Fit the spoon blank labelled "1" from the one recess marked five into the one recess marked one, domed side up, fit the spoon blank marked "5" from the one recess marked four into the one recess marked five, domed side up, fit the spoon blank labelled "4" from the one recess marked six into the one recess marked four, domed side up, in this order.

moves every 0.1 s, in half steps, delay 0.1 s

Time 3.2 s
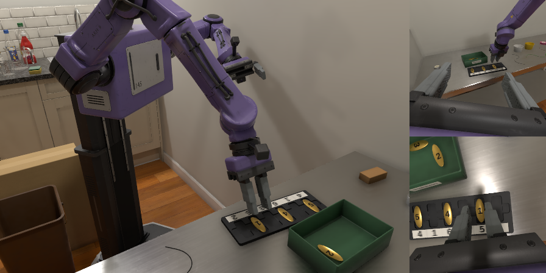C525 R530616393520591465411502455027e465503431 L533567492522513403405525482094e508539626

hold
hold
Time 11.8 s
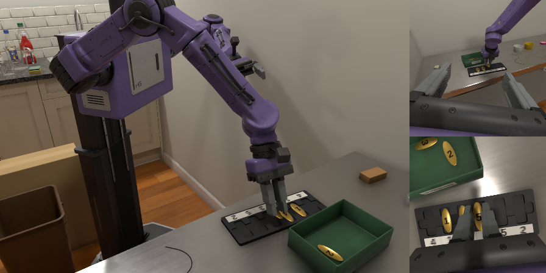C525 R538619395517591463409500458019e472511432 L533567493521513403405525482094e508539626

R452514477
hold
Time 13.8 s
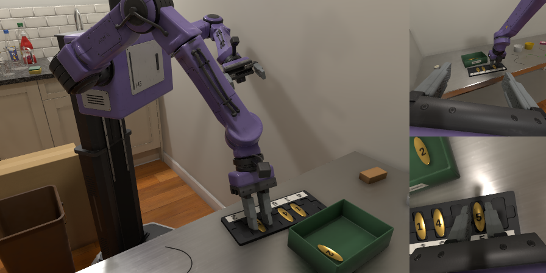C525 R530625392517591463409500458028e470510431 L533567493522513403405525482094e508539626

R565460533
R594472548503500500500
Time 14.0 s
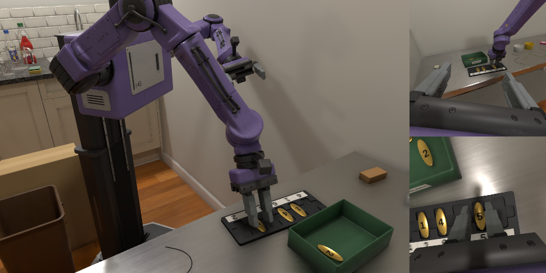C525 R531622392517591463409500458028e469509431 L533567492522513403405525482094e508539626

R601492553
R576504542
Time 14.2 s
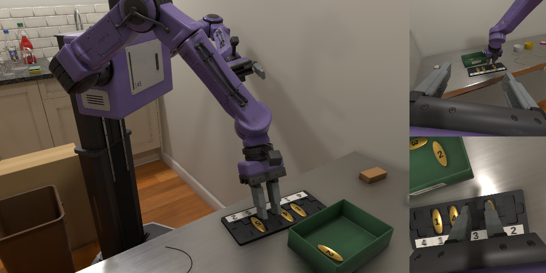C525 R540619396517592463409500458028e472512432 L533567493522513403405525482094e508539626

R544506525502500501500
hold
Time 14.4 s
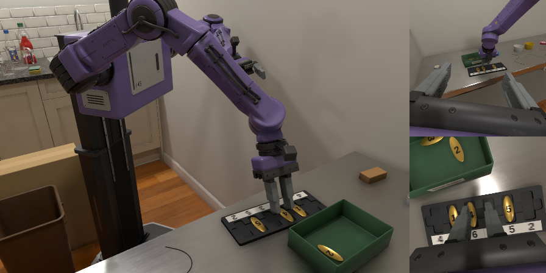C525 R545619399516592464409500458028e474514433 L533567493522513403405525482094e508539626

hold
hold
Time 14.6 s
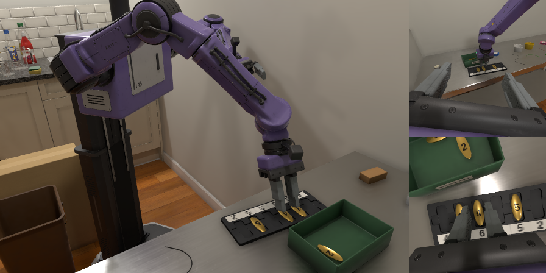C525 R547620401516592464409500459028e475516433 L533567492522513403405525482094e508539626

hold
R502516497
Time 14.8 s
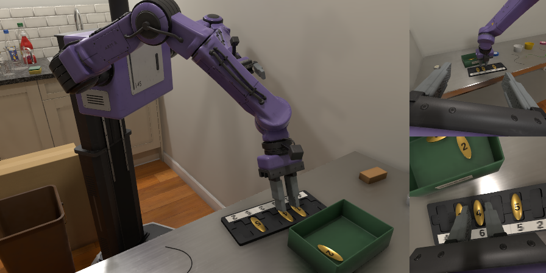C525 R547620401516592464409500458028e475516433 L533567492522513403405525482094e508539626

R503532492
R503536492
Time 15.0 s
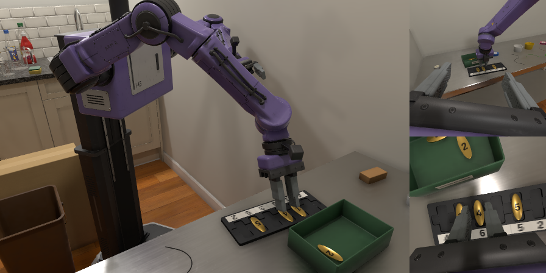C525 R547621400516592464409500458028e475517433 L533567493522513403405525482094e508539626

R502528494
hold
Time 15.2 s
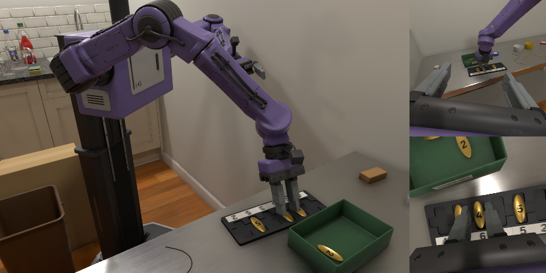C525 R548623400516592464409499458028e476519433 L533567493522513403405525482094e508539626

hold
R499500502
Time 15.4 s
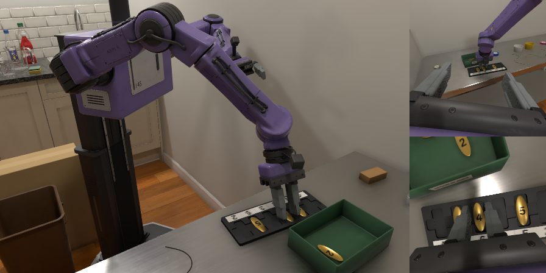C525 R548625399516592464409500458028e476520432 L533567492522513403405525482094e508539626

R499500502500500500473
hold
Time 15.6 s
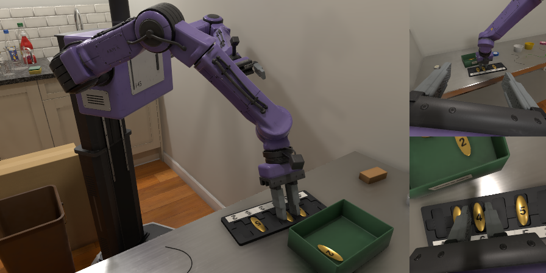C525 R548625400516592464409500458028e476520432 L533567493522513403405525482094e508539626

hold
hold
